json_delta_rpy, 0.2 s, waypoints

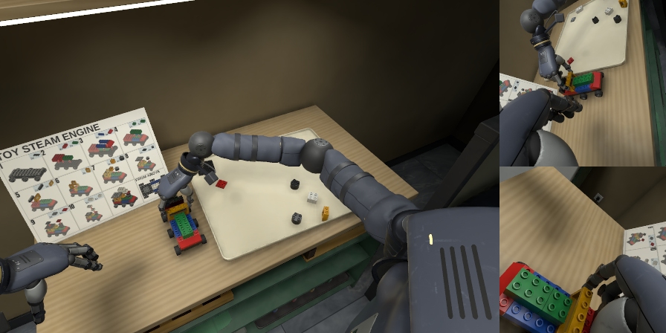R 650 -204 88, 0 0 -100, 56 83 0, 38, tips 15 12 124, 14 84 125, 6 45 62, -10 43 56, -22 42 51. L 612 131 255, 0 0 -100, 8 100 0, 96, tips 15 12 123, 21 -106 124, 4 -106 125, -13 -107 122, -28 -104 102. Base. Camera 216 192 818, 32 -63 -71, -89 -46 2

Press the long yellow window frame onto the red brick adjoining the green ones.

{"right": {"position": {"x": 0.3, "y": -1.0, "z": -9.7}, "rotation": {"roll": -0.2, "pitch": 0.4, "yaw": 0.0}, "grip": 0.24, "thumb": {"thumb_x": 2.5, "thumb_y": 26.8, "thumb_z": -5.1}, "index": {"index_x": 3.1, "index_y": -26.7, "index_z": -4.0}, "middle": {"middle_x": 0.0, "middle_y": -0.8, "middle_z": 0.6}, "ring": {"ring_x": -0.1, "ring_y": 0.2, "ring_z": -0.1}, "little": {"little_x": 0.6, "little_y": -0.4, "little_z": 0.3}}, "left": {"position": {"x": 1.7, "y": -0.5, "z": -0.9}, "rotation": {"roll": 0.0, "pitch": 0.1, "yaw": 0.0}}}
